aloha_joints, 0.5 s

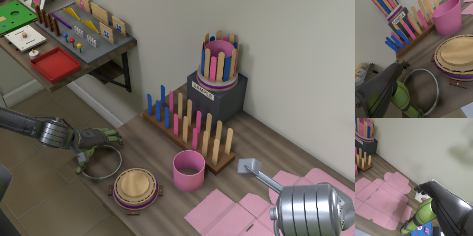R joints 91 66 -53 111 -101 99 -140, 452 -319 399, 0 0 -100, 100 0 0, 96, tips 15 -12 123, 21 106 124, 4 106 125, -13 107 122, -28 104 102. L joints 56 73 -90 118 25 -47 73, 424 306 27, 2 -1 -100, -100 1 -2, 96, tips 15 34 108, 21 -128 109, 4 -129 110, -13 -129 107, -30 -123 86. Torso joints 426. Base. Camera 72 -393 1015, 48 49 -73, 71 -70 0
[0.980, 1.274, -1.575, 2.063, 0.428, -0.826, 1.273, 1.00, 0.015, 0.034, 0.108, 0.021, -0.128, 0.109, 0.004, -0.129, 0.110, -0.013, -0.129, 0.107, -0.030, -0.123, 0.086, 1.590, 1.157, -0.918, 1.943, -1.770, 1.719, -2.451, 1.00, 0.015, -0.012, 0.123, 0.021, 0.106, 0.124, 0.004, 0.106, 0.125, -0.013, 0.107, 0.122, -0.028, 0.104, 0.102, 0.426, 0.000, 0.000, 0.000]

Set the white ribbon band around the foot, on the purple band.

[0.958, 1.262, -1.578, 2.048, 0.396, -0.819, 1.295, 1.00, 0.015, 0.034, 0.108, 0.021, -0.128, 0.109, 0.004, -0.129, 0.110, -0.013, -0.129, 0.107, -0.030, -0.124, 0.086, 1.590, 1.157, -0.918, 1.943, -1.771, 1.720, -2.451, 1.00, 0.015, -0.012, 0.123, 0.021, 0.106, 0.124, 0.004, 0.106, 0.125, -0.013, 0.107, 0.122, -0.028, 0.104, 0.102, 0.426, 0.000, 0.000, 0.000]
